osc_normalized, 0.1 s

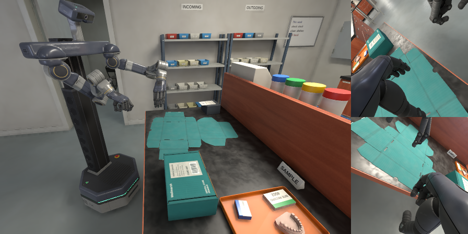R 401 -103 959, 0 0 -100, 93 37 0, 18, tips 17 24 107, 17 70 107, 6 44 75, -10 40 66, -22 40 60. L 537 66 980, 0 0 -100, -31 95 0, 90, tips 15 6 124, 21 -99 126, 4 -99 125, -12 -100 122, -28 -99 105. Base. Camera 1028 -756 1337, -37 82 -44, 91 40 -2

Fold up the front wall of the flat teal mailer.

[0.000, -0.002, 0.000, 0.000, 0.000, 0.000, 0.62, 0.000, 0.000, 0.000, 0.000, 0.000, 0.000, 0.000, 0.000, 0.000, 0.000, 0.000, 0.000, 0.000, 0.000, 0.000, 0.000, -0.002, 0.000, 0.000, 0.000, 0.000, -0.88, 0.000, 0.000, 0.000, 0.000, 0.000, 0.000, 0.000, 0.000, 0.000, 0.000, 0.000, 0.000, 0.000, 0.000, 0.000, 0.106, -0.154, 0.078]
